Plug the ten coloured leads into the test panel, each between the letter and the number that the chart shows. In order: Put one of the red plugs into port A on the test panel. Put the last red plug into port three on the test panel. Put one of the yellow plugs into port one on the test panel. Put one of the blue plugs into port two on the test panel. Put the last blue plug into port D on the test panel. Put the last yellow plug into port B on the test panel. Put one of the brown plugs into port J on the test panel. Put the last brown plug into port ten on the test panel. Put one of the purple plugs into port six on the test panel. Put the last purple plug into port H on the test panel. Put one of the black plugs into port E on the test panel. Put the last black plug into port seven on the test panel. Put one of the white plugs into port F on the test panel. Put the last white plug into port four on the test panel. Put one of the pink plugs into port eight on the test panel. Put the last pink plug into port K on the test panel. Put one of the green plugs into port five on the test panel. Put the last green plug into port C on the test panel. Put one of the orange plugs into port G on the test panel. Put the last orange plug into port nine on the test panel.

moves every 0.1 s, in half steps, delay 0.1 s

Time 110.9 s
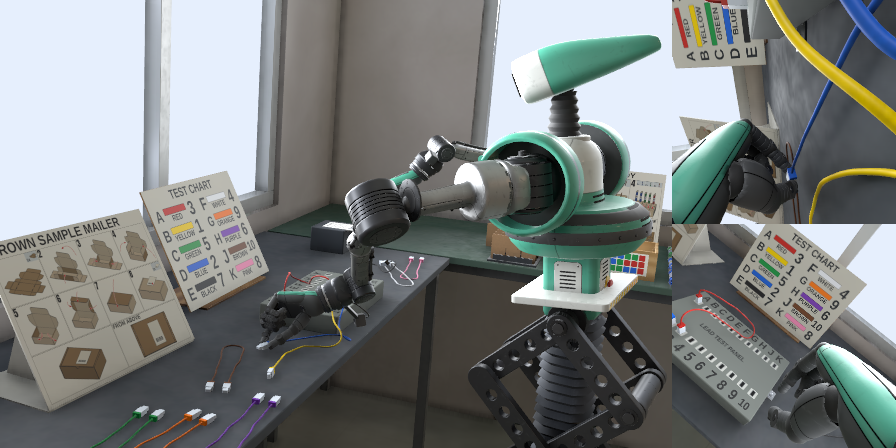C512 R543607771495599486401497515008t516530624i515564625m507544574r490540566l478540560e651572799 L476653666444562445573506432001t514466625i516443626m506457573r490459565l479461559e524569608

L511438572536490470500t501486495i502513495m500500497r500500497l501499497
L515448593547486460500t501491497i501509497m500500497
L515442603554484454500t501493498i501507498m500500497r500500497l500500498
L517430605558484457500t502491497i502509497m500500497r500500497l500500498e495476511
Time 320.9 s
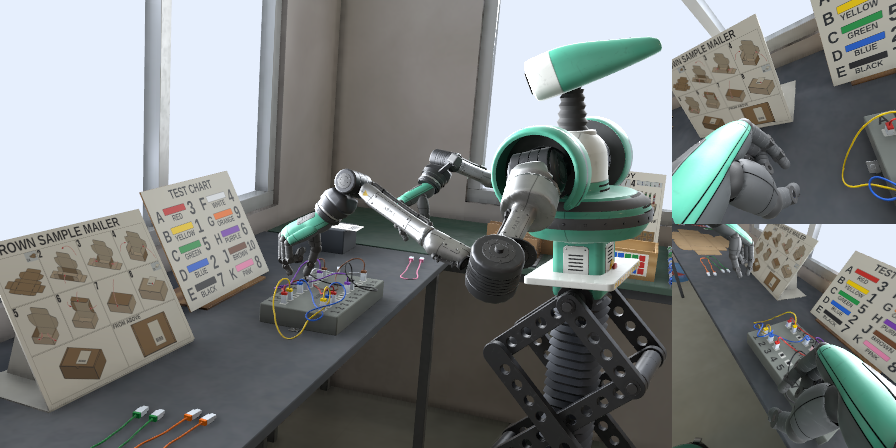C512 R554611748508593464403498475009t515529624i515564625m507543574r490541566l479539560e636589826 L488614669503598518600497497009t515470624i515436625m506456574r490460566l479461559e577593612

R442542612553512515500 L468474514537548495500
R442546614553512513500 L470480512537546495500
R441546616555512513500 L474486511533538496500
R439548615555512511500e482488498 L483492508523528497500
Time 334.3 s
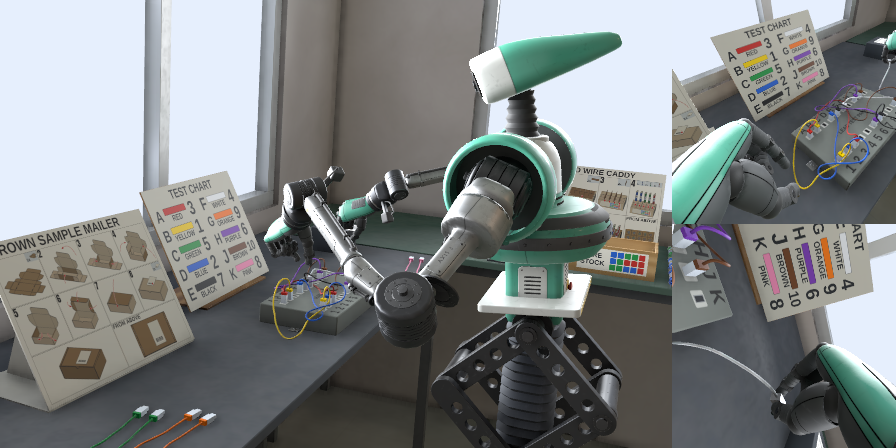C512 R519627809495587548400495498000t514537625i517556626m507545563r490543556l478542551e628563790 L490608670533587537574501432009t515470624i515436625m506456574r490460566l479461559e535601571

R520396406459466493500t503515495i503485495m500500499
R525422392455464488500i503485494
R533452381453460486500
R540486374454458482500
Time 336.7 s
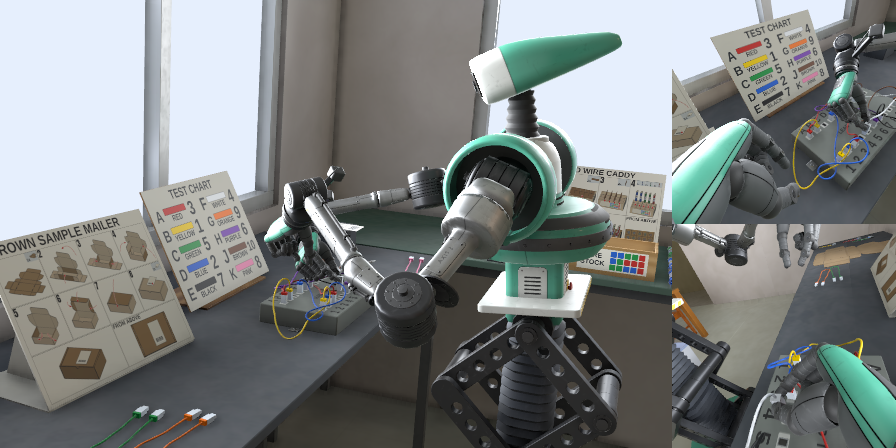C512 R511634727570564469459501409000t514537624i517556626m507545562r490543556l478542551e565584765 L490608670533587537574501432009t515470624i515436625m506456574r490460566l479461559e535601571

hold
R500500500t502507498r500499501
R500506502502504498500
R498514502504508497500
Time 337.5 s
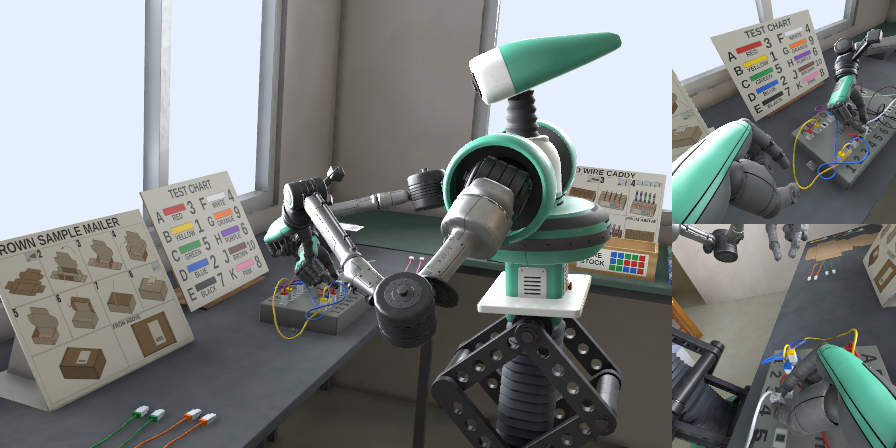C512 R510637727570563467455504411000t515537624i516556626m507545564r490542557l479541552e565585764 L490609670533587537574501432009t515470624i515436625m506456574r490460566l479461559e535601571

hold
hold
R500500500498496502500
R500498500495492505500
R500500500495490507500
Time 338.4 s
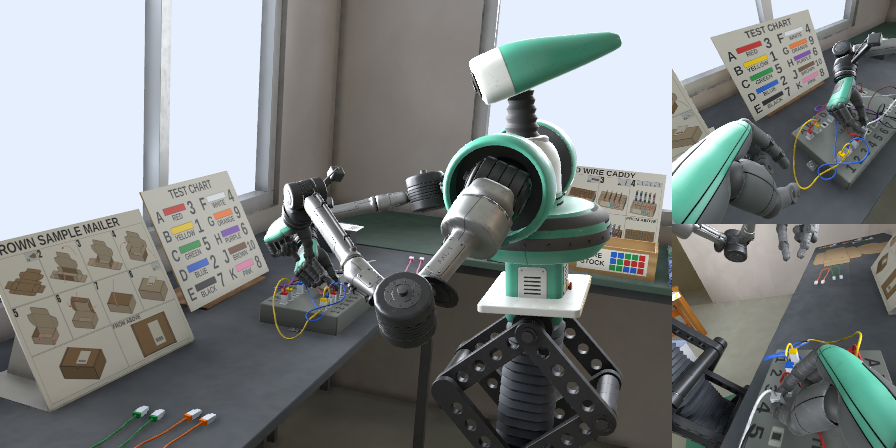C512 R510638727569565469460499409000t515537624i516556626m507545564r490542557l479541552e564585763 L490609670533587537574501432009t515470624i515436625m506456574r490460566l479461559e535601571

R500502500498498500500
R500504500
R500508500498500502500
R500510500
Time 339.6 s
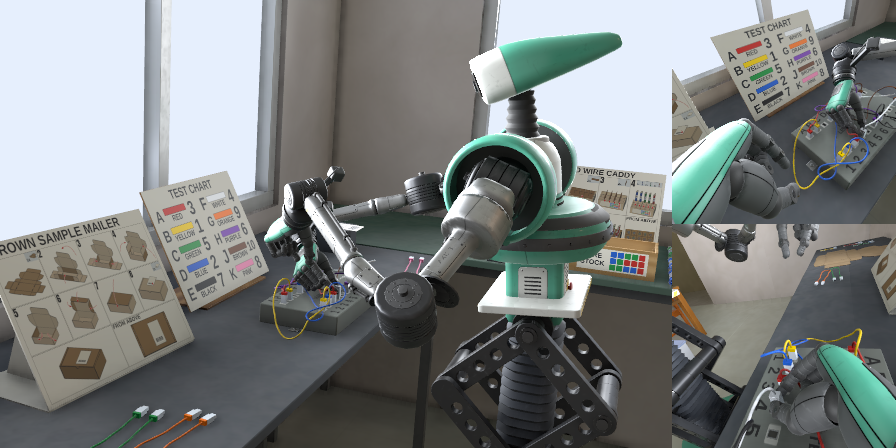C512 R510640727568566468460497408000t517537624i517556626m507545563r490543557l478542551e563586761 L490608670533587537574501432009t515470624i515436625m506456574r490460566l479461559e535601571

Rt502530486i506471485
R504510500
R504514502i506470484r500500499
R504518502m500500499
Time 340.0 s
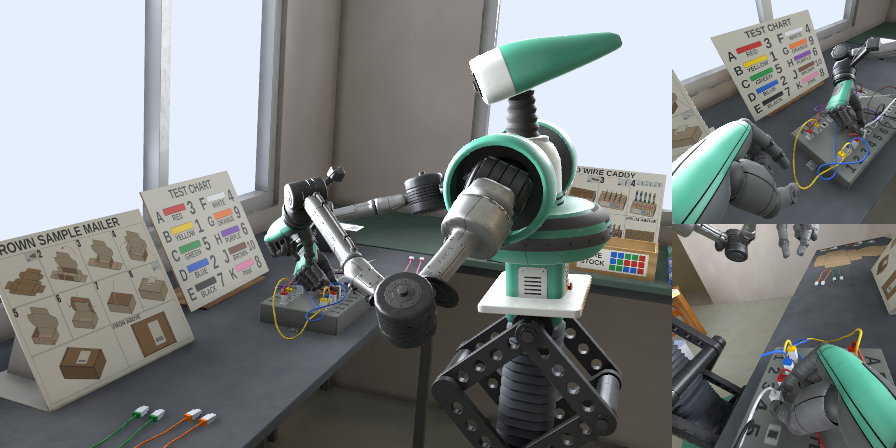C512 R510640727568566468460497408000t517538624i516556625m507545563r490543557l478542551e563587761 L490608670533587537574501432009t515470624i515436625m506456574r490460566l479461559e535601571

R504522500
R504524500
R506526503
R506526503500500496500
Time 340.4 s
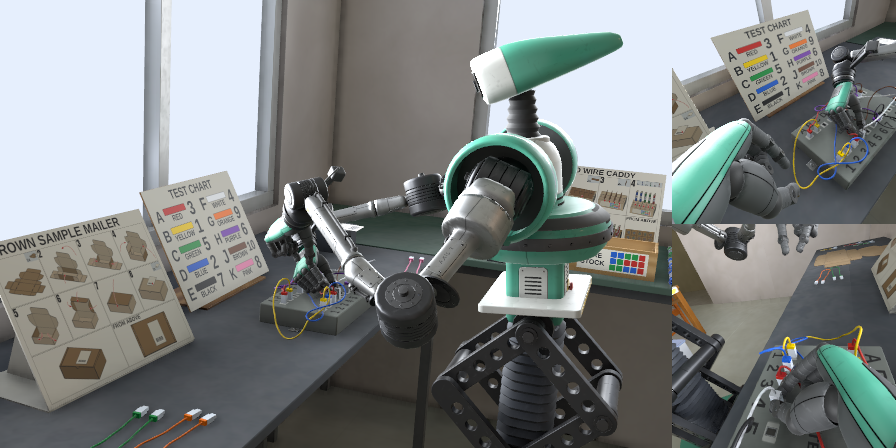C512 R510642727568566468460497408000t517538624i517556625m507545563r490543556l478542551e562587759 L491608670533587537574501432009t515470624i515436625m506456574r490460566l479461559e535601571

R504526500
hold
R506524503
R506524503
hold
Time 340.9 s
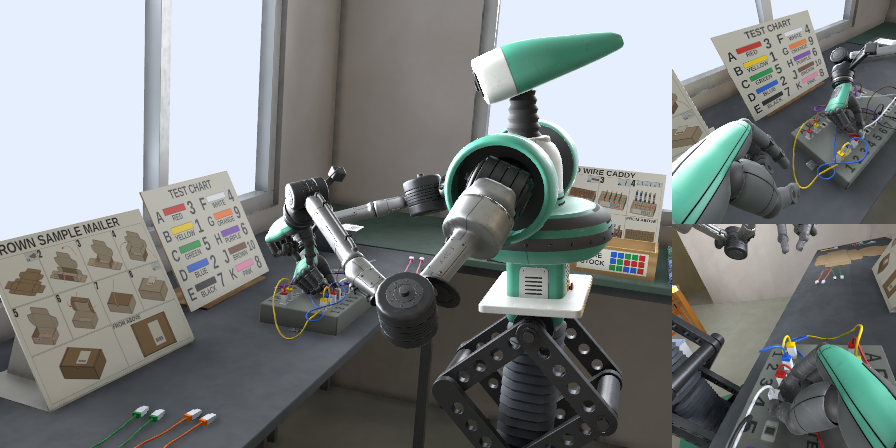C512 R510643727568566468460497408000t519538624i517555625m507545563r490543556l478542551e561587758 L491608670533587537574501432009t515470624i515436625m506456574r490460566l479461559e535601571

R506522501t500529486i505471484
R504512502t499521491i504479490m500500502r500499502l500499501
R502502502t497505497i500495497m499499507r500499503l501498503e503494506
R502500502t496493500i499507500m499500507r500498508l501498507e501494506
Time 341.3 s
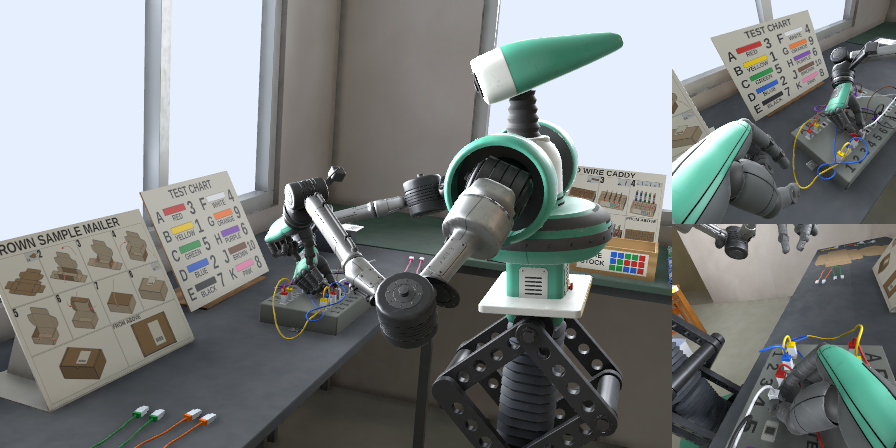C512 R510642727568566469461497408000t519538624i516556625m507545564r490542557l478541552e562587759 L491608670533587537574501432009t515470624i515436625m506456574r490460566l479461559e535601571

Rt496491500i499508500m500499509r500499505l500499505e500496502
Rt497491501i499509501l500499504
R500498502t499495501i500505501m500499504r500500502l500499504
R496482503t500499500i500501500l500500504
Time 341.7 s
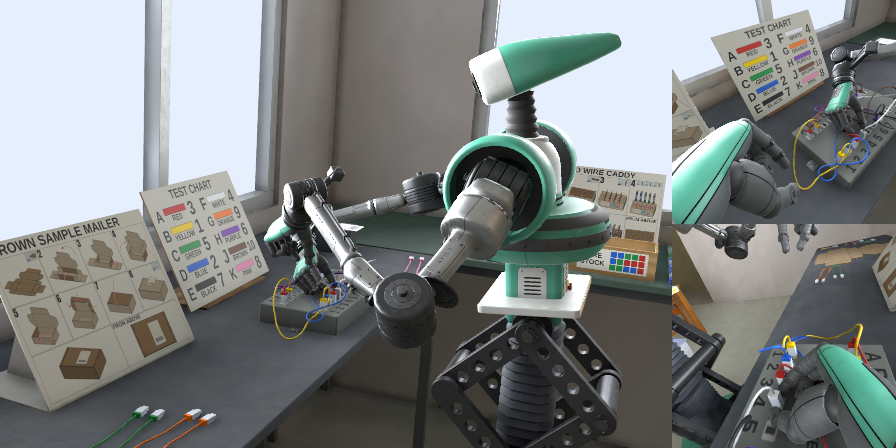C512 R510642727569566469460498408009t515529624i515564625m507544574r490541563l479539557e562586760 L490608670533587537574501432009t515470624i515436625m506456574r490460566l479461559e535601571

R489460509500502500500r500500502l500500504
R489432527503506504500t500501500r500500502
R498416550507512511500l501500500
R524430582513520522500l500500499
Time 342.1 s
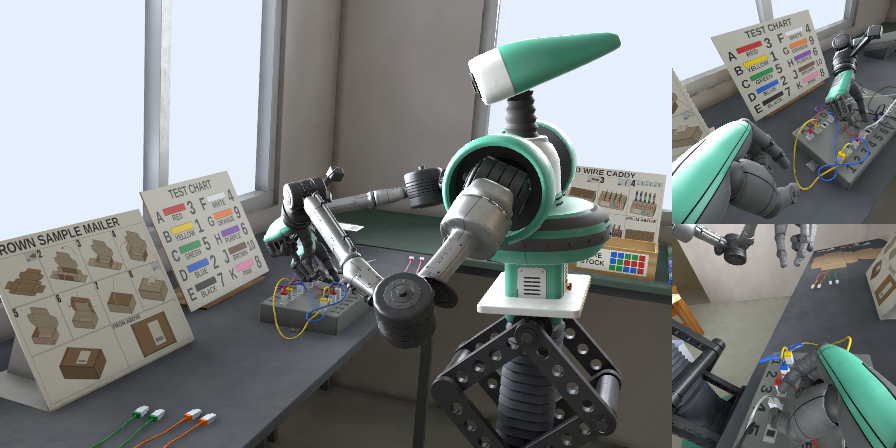C512 R508633731566568468458499409009t515529624i515564625m506543574r490541566l479539562e563583763 L490609670533587537574501432009t515470624i515436625m506456574r490460566l479461559e535601571

R553454605518528531500l500500498e632460609
R570472620522534535500e659460600
R575478622524536537500e666458577
R574490622528536536500e661462550
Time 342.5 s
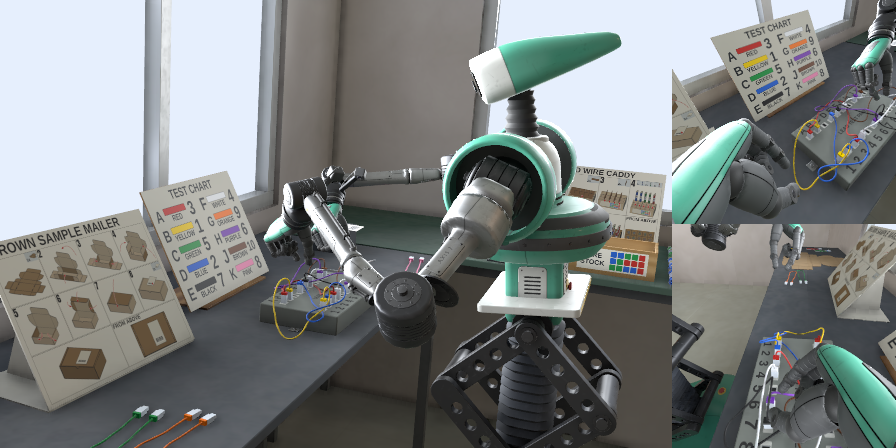C512 R515625749547582467444499417009t515529624i515564625m506543574r490540566l479539560e586575783 L490608671533587537574501432009t515470624i515436625m506456574r490460566l479461559e535601571

R572502620530536534500e652460529
R572520618533534530500e638460511
R572532618533534528500e625460497
R570536618535534527500
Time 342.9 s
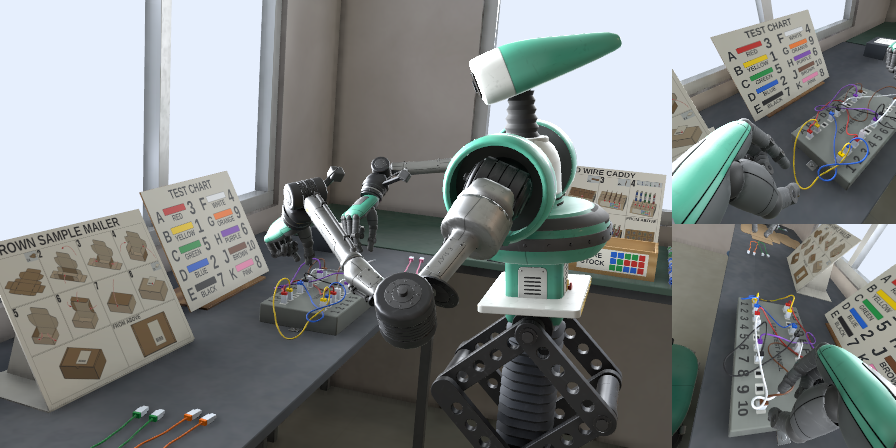C512 R530627778514597480423498436009t515529624i515564625m506543574r490540566l479539560e617567791 L490609670533587537574501432009t515470624i515436625m506456574r490460566l479461559e535601571

R568536615537534527500
R568532615539534523500
R568526615540536519500
R566520615542536517500
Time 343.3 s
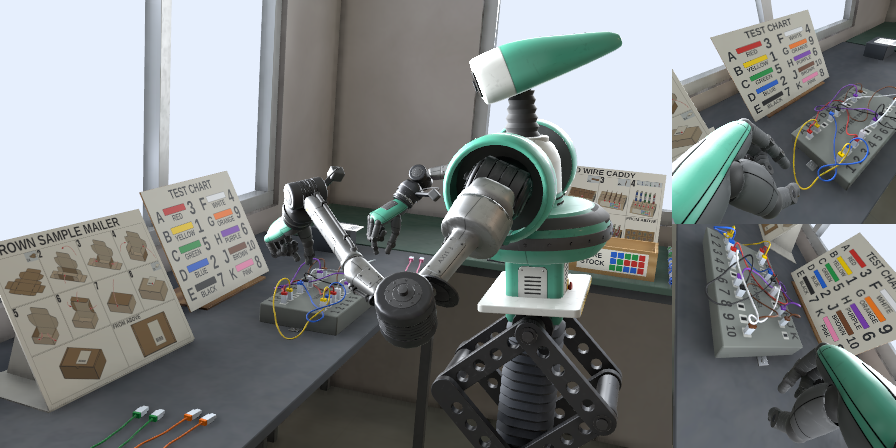C512 R542634803494600504410497456009t515529624i515564625m506543574r490540566l479539560e638558788 L490608670533587537574501432009t515470624i515436625m506456574r490460566l479461559e535601571

R566518617544536516500
R566514617545536514500
R564514615545534512500
R548510587535526506500
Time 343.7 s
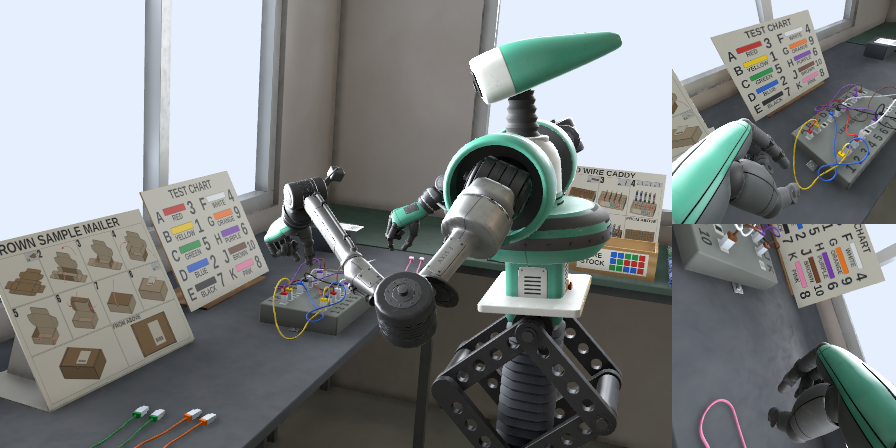C512 R555637828488593536402496479009t515529624i515564625m506543574r490540566l479539560e647551783 L490608670533587537574501432009t515470624i515436625m506456574r490460566l479461559e535601571

R529506556522518503500e498490500
R516504534514510502500e496492501
R516504532512508501500e504504502
R518504531512510499500e510520497
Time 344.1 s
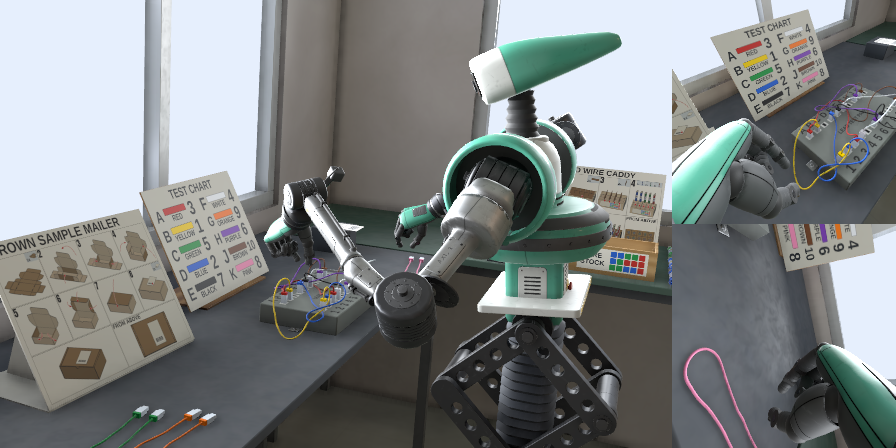C512 R561638839491586550401496489009t515529624i515564625m506543574r490540566l479539560e648548783 L490609670533587537574501432009t515470624i515436625m506456574r490460566l479461559e535601571

R518504532512512499500
R518502534514512502500
R521508541516512500500
R526508550520516498500e515544494
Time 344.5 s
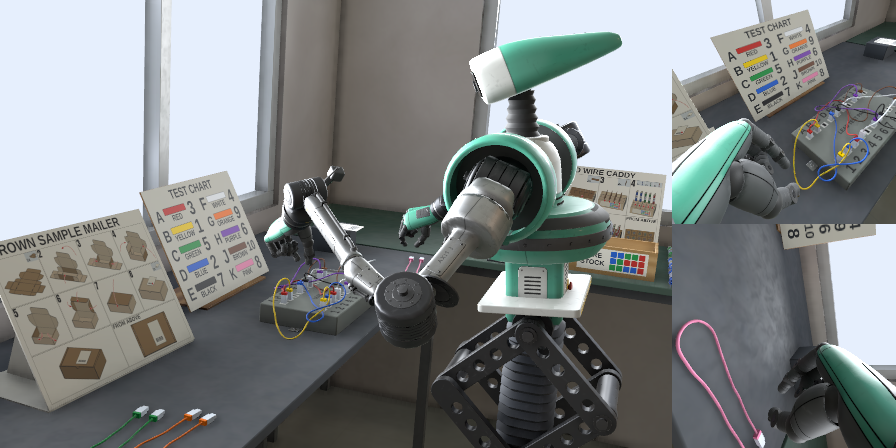C512 R565639846494581558400496496009t515529624i515564625m506543574r490540566l479539560e651553782 L490608670533587537574501432009t515470624i515436625m506456574r490460566l479461559e535601571

R531508560524520499500e509544495 Le500502500
R534508565526520499500e502542496 Le502502500
R536512567526520499500e494542497
R534520567526520499500e486546502
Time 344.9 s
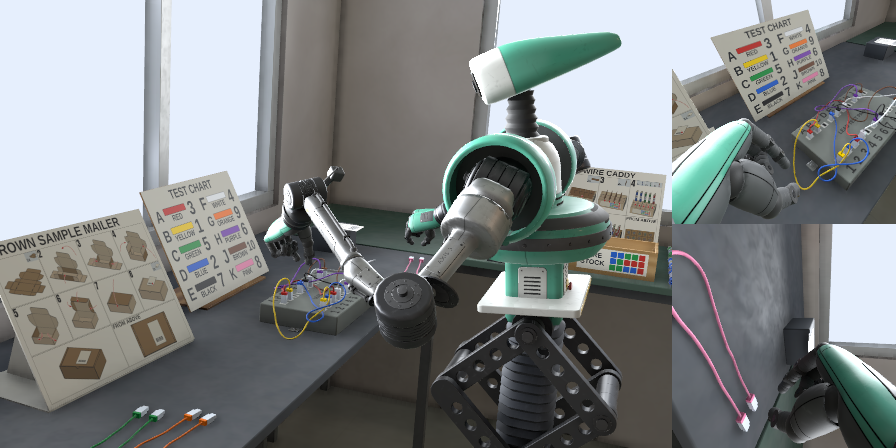C512 R571640858503571570400496508009t515529624i515564625m506543574r490540566l479539560e652562781 L490608670533587537574501432009t515470624i515436625m506456574r490460566l479461559e535601571

R522530549520516500500e479536507
R509534523e470506516
R503528504504502500500e474492515
R500512498
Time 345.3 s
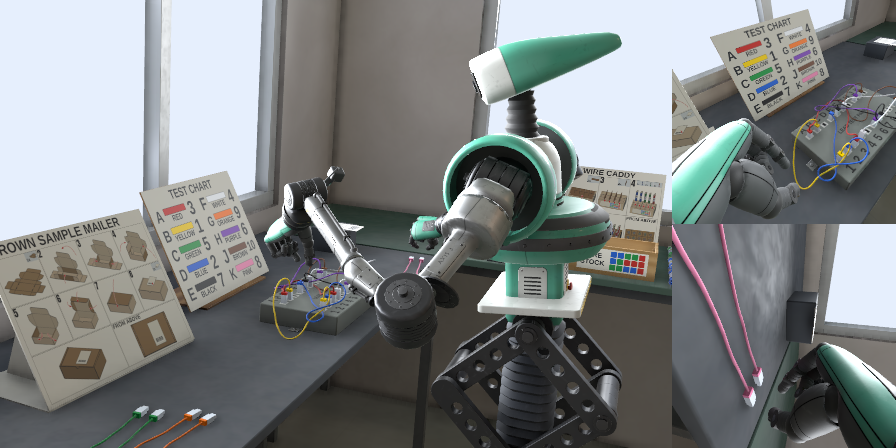C512 R576646869510561578402494517009t515529624i515564625m506543574r490540566l479539560e648567783 L490609671533587537574501432009t515470624i515436625m506456574r490460566l479461559e535601571

hold
hold
R501514506502502498500t500502500i500499500
R503526510502504498500t500504499i500497499
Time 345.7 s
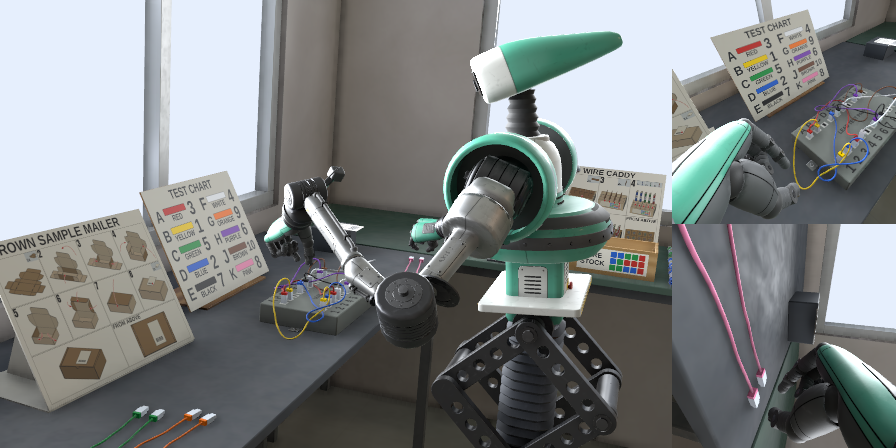C512 R576646869510561579402494518009t515529624i515564625m506543574r490540566l479539560e646566783 L490608670533587537574501432009t515470624i515436625m506456574r490460566l479461559e536601571

R499534508502504498500t501508498i501493498m500500498r500500498l500500498
R499532506t500502500i500499500m500500499r500499500l500500499
R500528502t500505499i500496499m500500499r500500499l500500499
R502524500t501508498i501493498m500500497r500500497l501500497
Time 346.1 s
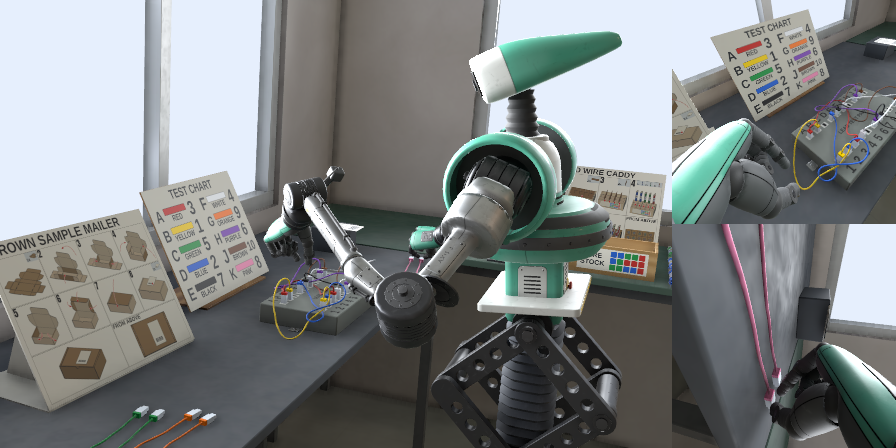C512 R576653870512560579402494520002t515535624i516560624m506543573r490540565l478539559e637563788 L490609670533587537574501432009t515470624i515436625m506456574r490460566l479461559e535601571

Rt500496501i499503501m500500501r500500501l501500501
R502508500t501495501
Rt502494501i499504501r500500502l500500502
Rt503494501
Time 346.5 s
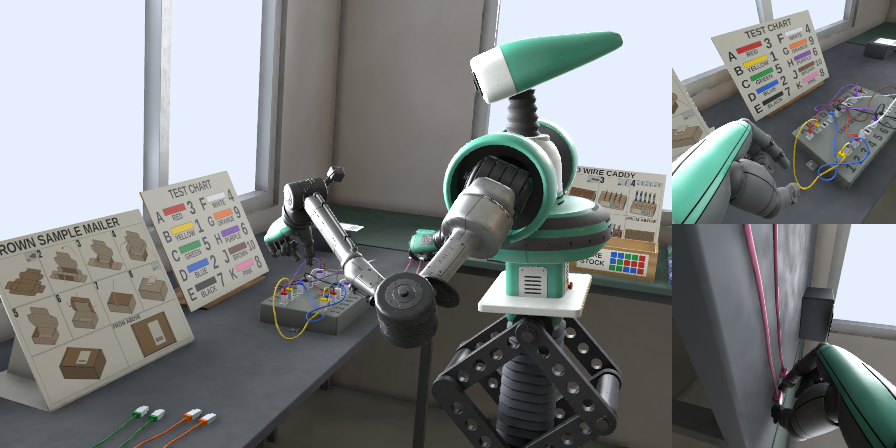C512 R576655870512559579402494520003t513534624i515561625m506543574r490540566l479539559e633563789 L490608670533587537574501432009t515470624i515436625m506456574r490460566l479461559e536601571

Rt503500501i500499501
R500506500t502503501i500496501
R500504500
Rt502506500i501492499
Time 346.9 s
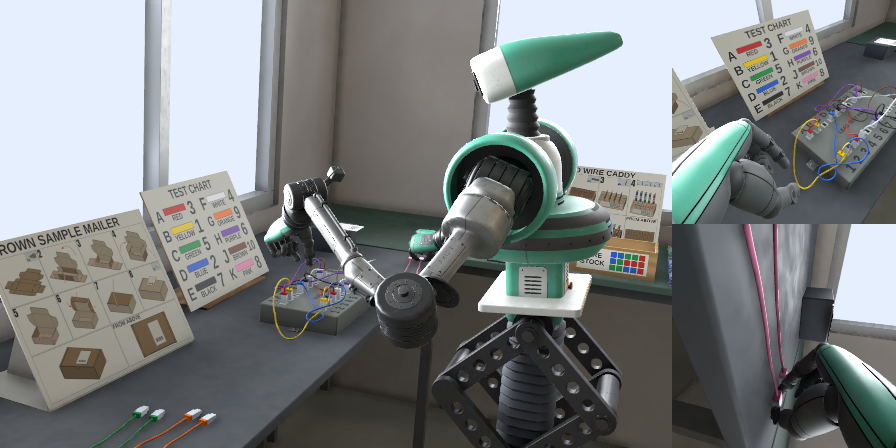C512 R576655870512559580402494520004t513533625i515561626m506543574r490540566l479539559e633563789 L490609670533587537574501432009t515470624i515436625m506456574r490460566l479461559e536601571

Rt502507500i501491499
Rt502505499i501493498
Rt503510497i502488496m500500498r500500498l500500499
Rt504515494i503483493m500500497r500500497l501500497
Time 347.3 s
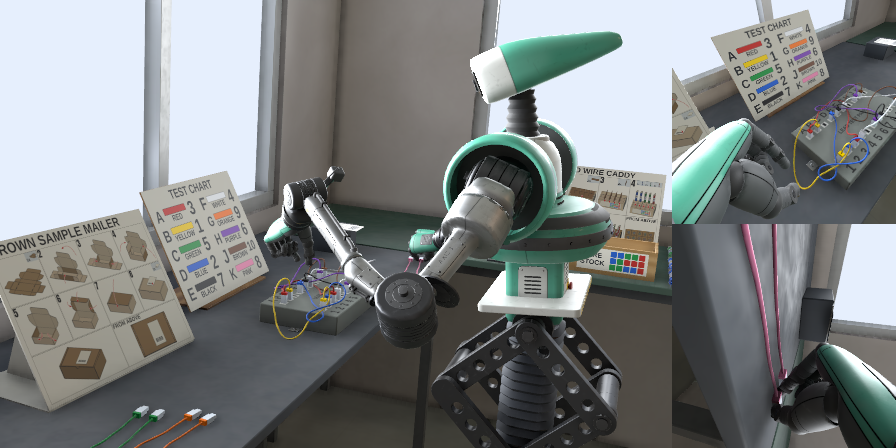C512 R575655870512559579402494520001t512534625i516558627m506543574r490540566l479539559e633563789 L490609670533587537574501432009t515470624i515436625m506456574r490460566l479461559e536601571

Rt504518493m500500497
Rm500500497r500500497l501501497
R504506502t503515495m500500497r500500497l501500497
Ri503482493m500500497
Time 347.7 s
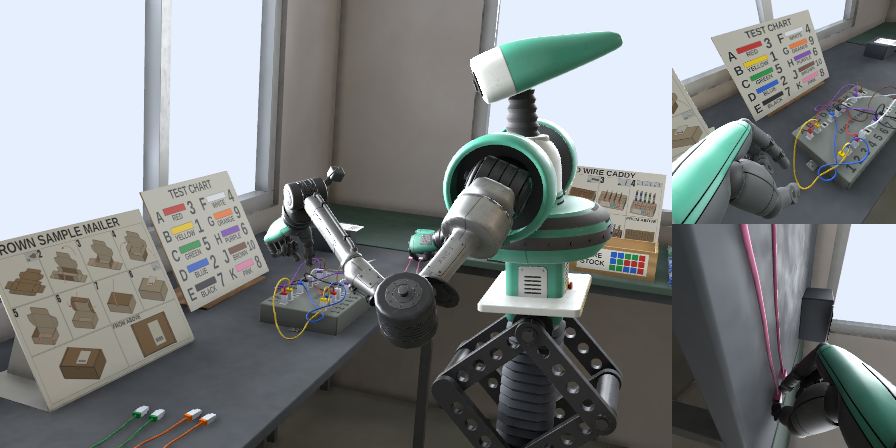C512 R575655870512559580402494520000t513536624i516558627m506544570r490540562l479540556e633563789 L490608670533587537574501432009t515470624i515436625m506456574r490460566l479461559e535601571

R504502502m500500497r500500497l500500498
R504486500
R502466498m500500497r500501497l500501498
R492442483494502503500t503513496i503485495m500500497e561496479 Le498500500
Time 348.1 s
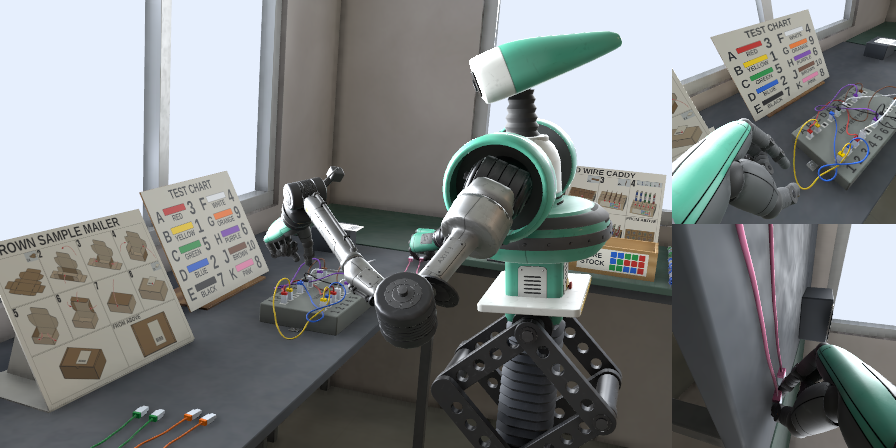C512 R576653870513560579402494520000t513535624i516557626m506544567r490540559l479540553e635563788 L490609671533587537574501432009t515470624i515436625m506456574r490460566l479461559e535601571

R479434461483502504500t502508498i502490497m500500497e563488478
R462442429471502506500t502507498i501491497m500501498r499502499l500501499e549476480 Le500502500
R442456402458502511500t502509497i501490496
R436474385452504512500t502511497i501488496
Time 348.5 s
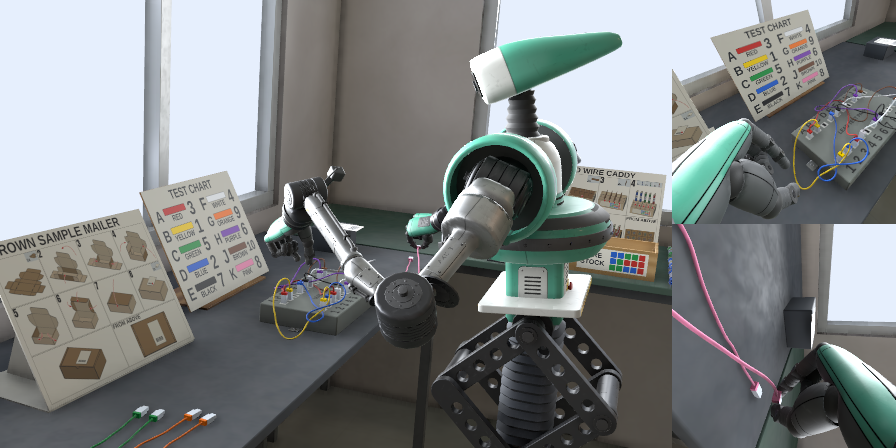C512 R571643859512571569403494523001t513534625i516558626m506544564r490541557l479541552e646561784 L490608670533587537574501432009t515470624i515436625m506456574r490460566l479461559e535601571

R434476383450504514500t502513496i502488496r500501499
R436478381450504514500t502514495i502486495
R438478381450506514500t503515495i503484494m500500499l500501499
R438480381450506514500t503516495
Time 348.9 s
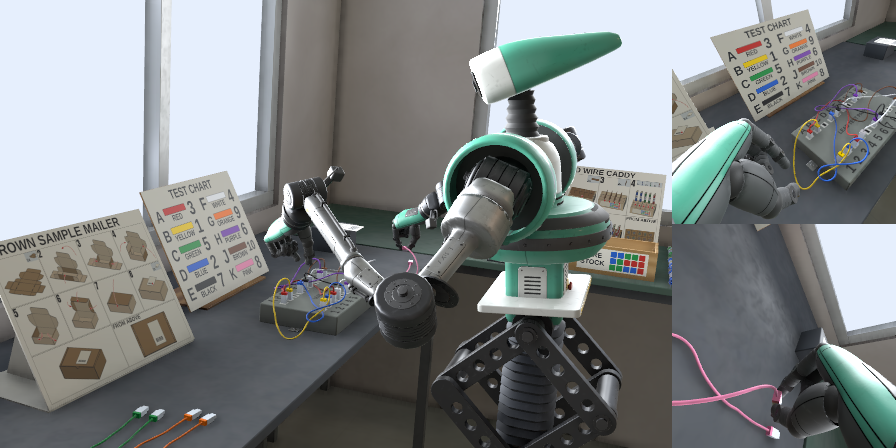C512 R558639834506591541404494527001t513535624i516557626m507545563r490543556l478541551e649556783 L490609670533587537574501432009t515470624i515436625m506456574r490460566l479461559e535601571

R438478383450504514500e496508503
R438472385450504514500t503515495e494508503
R438466385450504516500
R440464386450506516500
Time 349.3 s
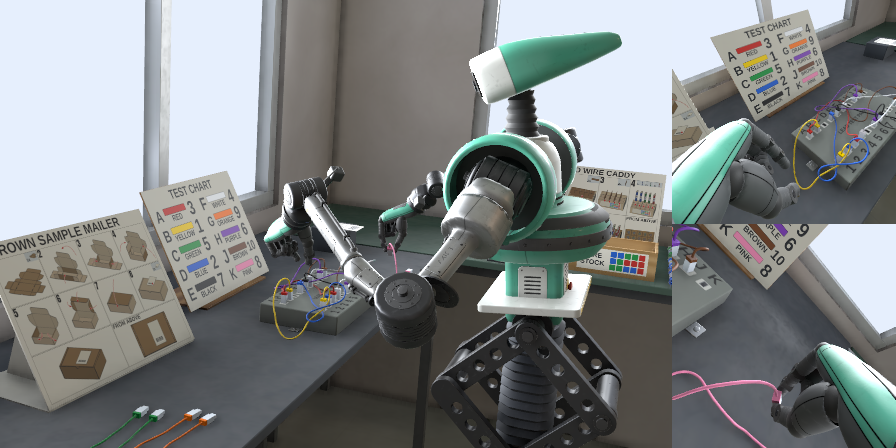C512 R545633809498600508406495532001t513535624i517557626m507545563r490543556l478542551e648556783 L490608670533587537574501432009t515470624i515436625m506456574r490460566l479461559e535601571

R440464386452506516500
R440470386452504516500
R440480386452504516500
R440492384451506518500
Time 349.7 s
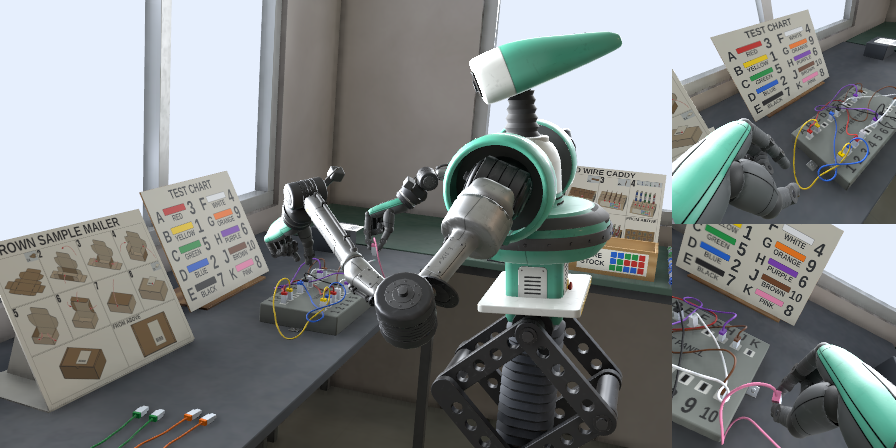C512 R533627784487596474407497537001t513535624i517557626m507545563r490543556l478542551e645557785 L490608670533587537574501432009t515470624i515436625m506456574r490460566l479461559e535601571

R442502386453506518500t503514496i502485495
R452516403460504515500t503515495i502484494
R462528429469502510500t503513496i502486495
R479540461483502506500t503515495i502485494
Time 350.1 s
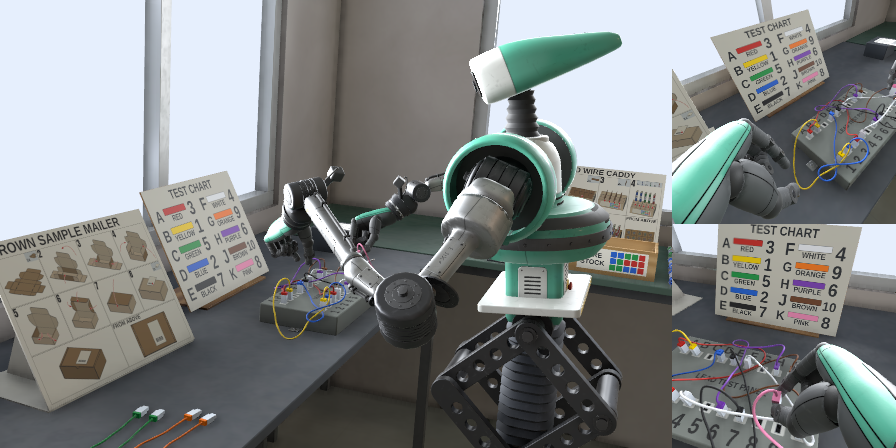C512 R523627764477583450409499540001t513535624i516557626m507545563r490543556l478542551e637560788 L490609670533587537574501432009t515470624i515436625m506456574r490460566l479461559e535601571

R494540485t503513496i502486495
R500526498t503509498i501491497
R502510502t502508498m500500501l500499501
Rt502508498m500500502r500500501
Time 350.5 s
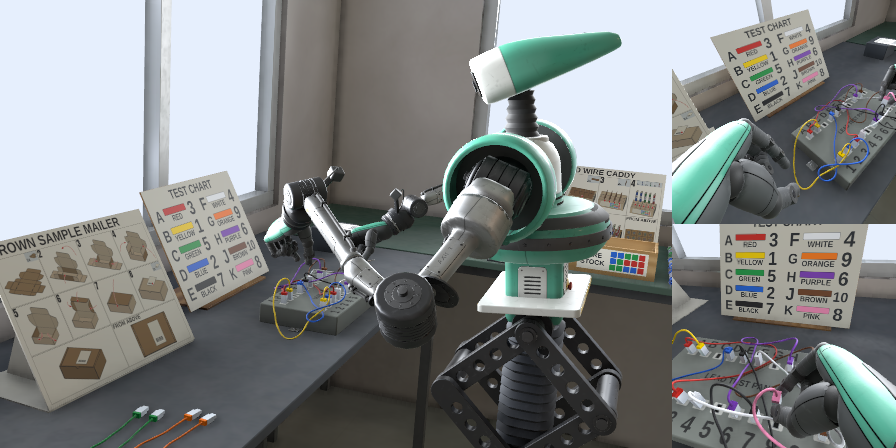C512 R520634758475579444409500541001t514534625i516557626m507545563r490543556l478542551e632562789 L490608670533587537574501432009t515470624i515436625m506456574r490460566l479461559e535601571

hold
R500500500r500500501l501500501
hold
hold
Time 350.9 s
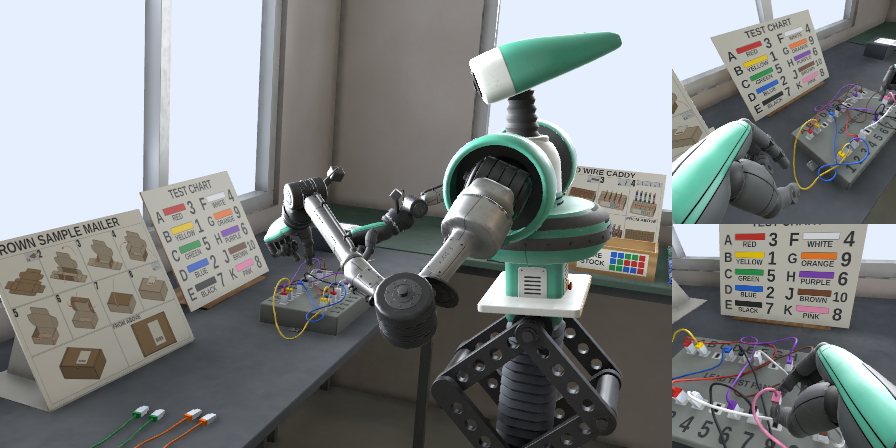C512 R520634758475579444409500541002t514534625i516557626m507545564r490543557l478541552e632562789 L490609670533587537574501432009t515470624i515436625m506456574r490460566l479461559e535601571

hold
hold
hold
hold
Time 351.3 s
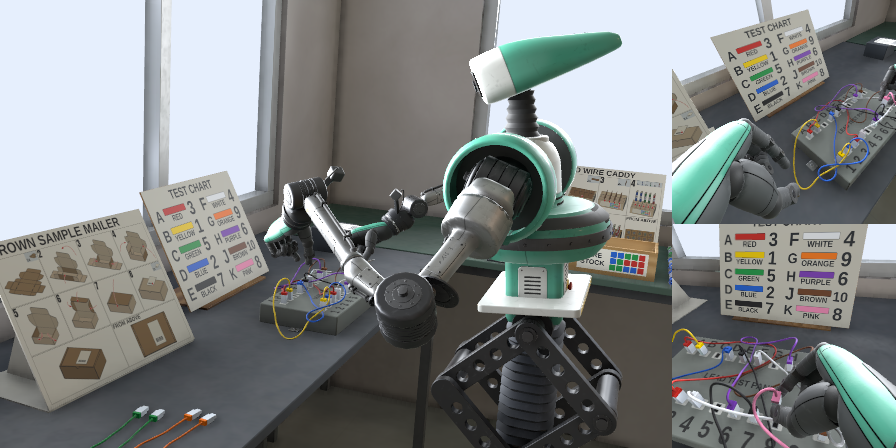C512 R520634758475579444409500541002t514534625i516557626m507545564r490543557l478541552e632562789 L490609670533587537574501432009t515470624i515436625m506456574r490460566l479461559e535601571

hold
hold
hold
hold
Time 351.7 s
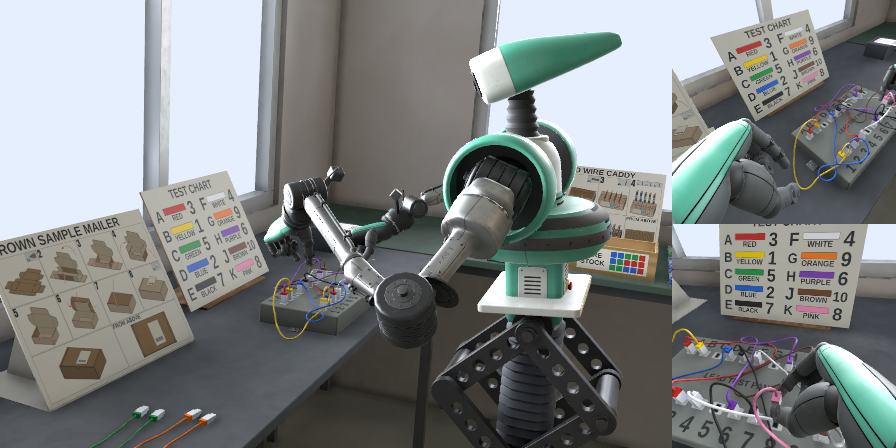C512 R520634758475579444409500541002t514534625i516557626m507545564r490543557l478541552e632562789 L490609670533587537574501432009t515470624i515436625m506456574r490460566l479461559e535601571

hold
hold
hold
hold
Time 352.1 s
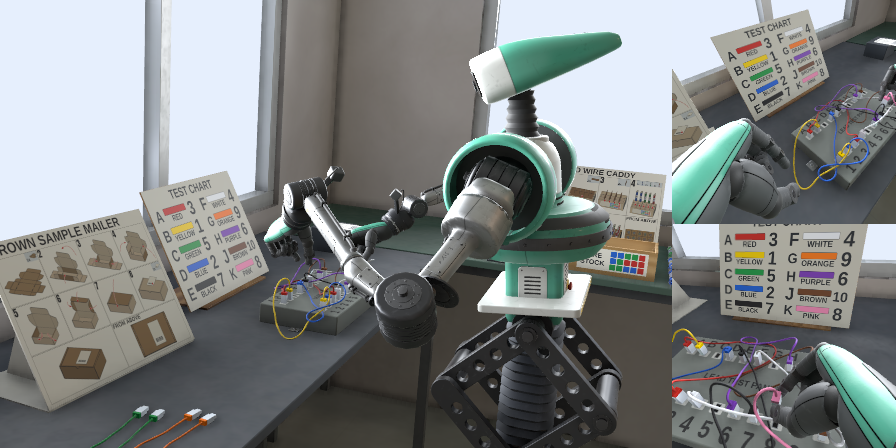C512 R520634758475579444409500541002t514534625i516557626m507545564r490543557l478541552e632562789 L490609670533587537574501432009t515470624i515436625m506456574r490460566l479461559e535601571

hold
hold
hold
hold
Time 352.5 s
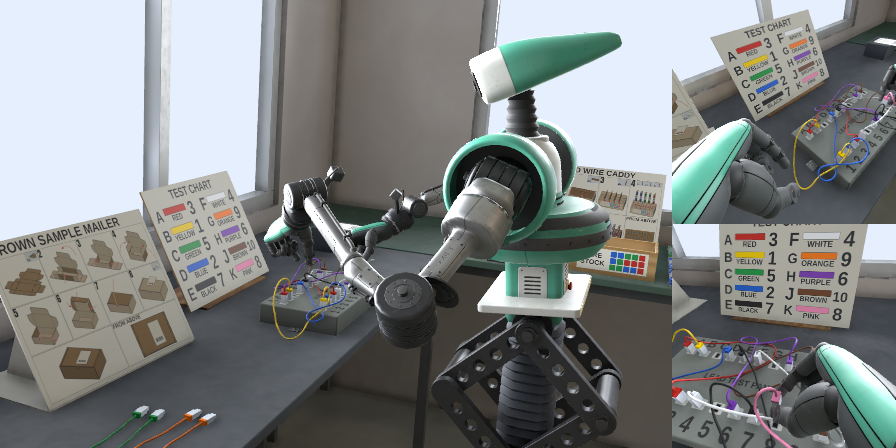C512 R520634758475579444409500541002t514534625i516557626m507545564r490543557l478541552e632562789 L490609670533587537574501432009t515470624i515436625m506456574r490460566l479461559e535601571

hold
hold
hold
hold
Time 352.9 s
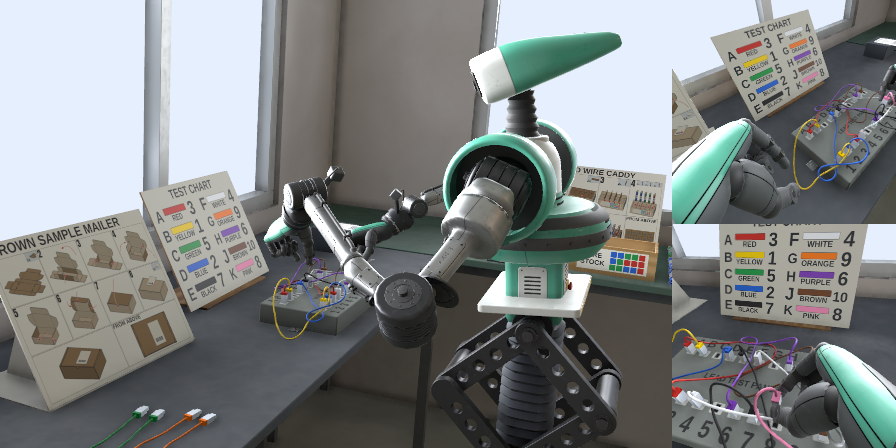C512 R520634758475579444409500541002t514534625i516557626m507545564r490543557l478541552e632562789 L490609670533587537574501432009t515470624i515436625m506456574r490460566l479461559e535601571

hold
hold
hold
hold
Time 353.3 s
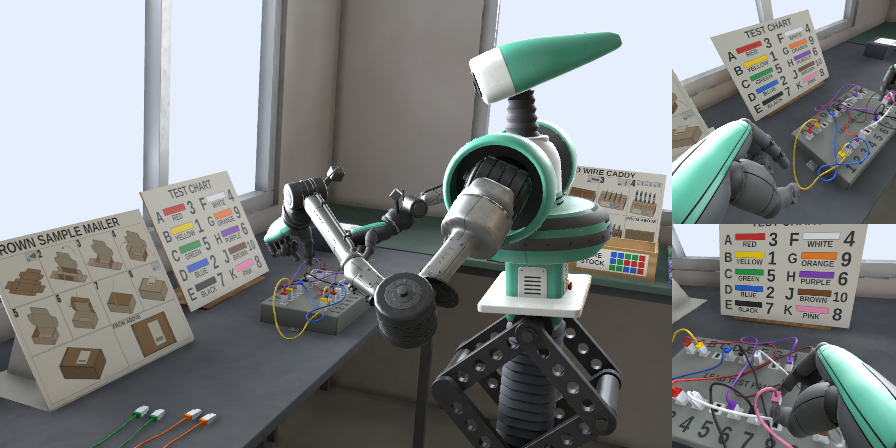C512 R520634758475579444409500541002t514534625i516557626m507545564r490543557l478541552e632562789 L490609670533587537574501432009t515470624i515436625m506456574r490460566l479461559e535601571

R498494500507500495500
R496490501516500488500
R496488503522500485500
R496490503520500486500
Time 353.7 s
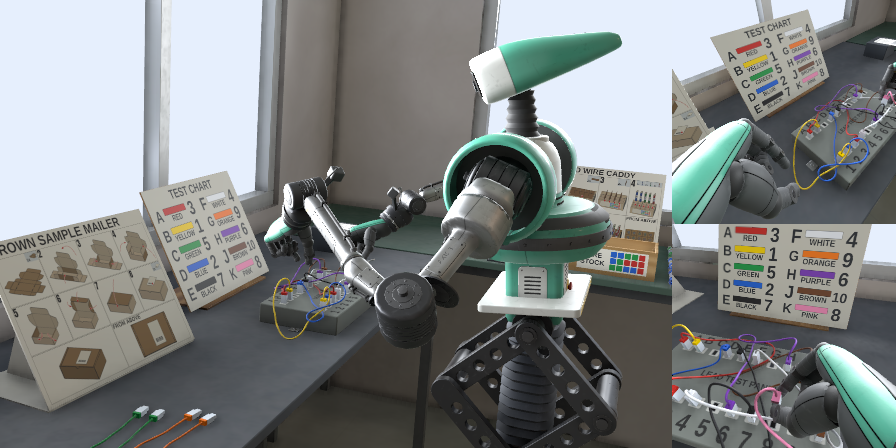C512 R520633759479584450409502541002t514534625i516557626m507545564r490543557l478541552e631562789 L490608670533587537574501432009t515470624i515436625m506456574r490460566l479461559e535601571

R496492501
R498496500504500497500
hold
hold
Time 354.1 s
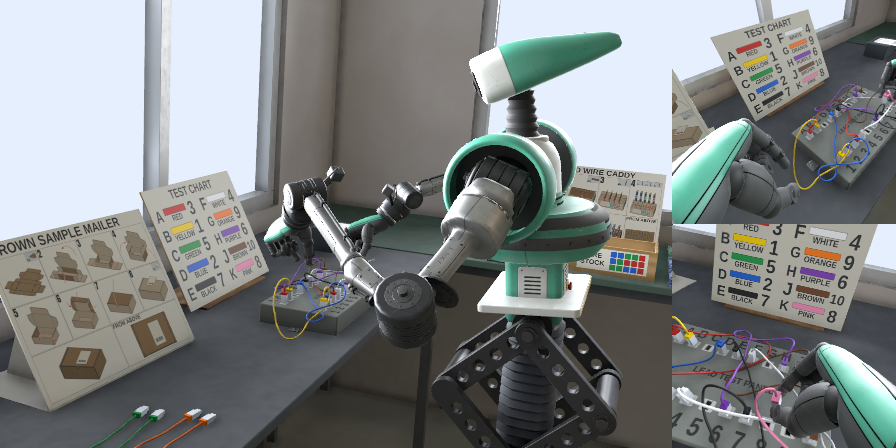C512 R520632759483588456409503542002t514534625i516557626m507545564r490543557l478541552e630562790 L490609670533587537574501432009t515470624i515436625m506456574r490460566l479461559e535601571

R501510492
R500520486
R499528488
R499526496
